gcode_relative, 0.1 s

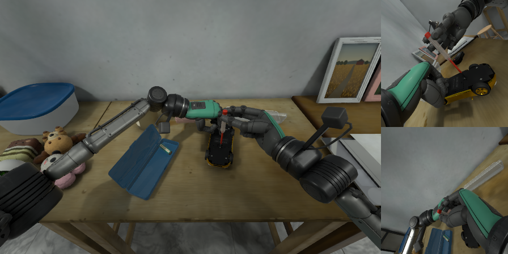R 553 -52 163, 34 94 -3, 93 -34 -12, 7, tips 14 35 124, 24 55 125, 7 58 126, -11 43 56, -22 42 51. L 613 -49 52, 8 -48 -87, -8 87 -49, 0, tips 21 -44 81, 17 -48 125, 6 -43 74, -10 -40 66, -23 -39 60. Base. Head 5 25. Camera 220 7 419, 74 7 -66, 8 -100 -2

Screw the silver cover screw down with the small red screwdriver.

T1 G91 G1 X-0.1 Y0.1 Z0.8 A0.0 B0.0 C0.0 S0.0
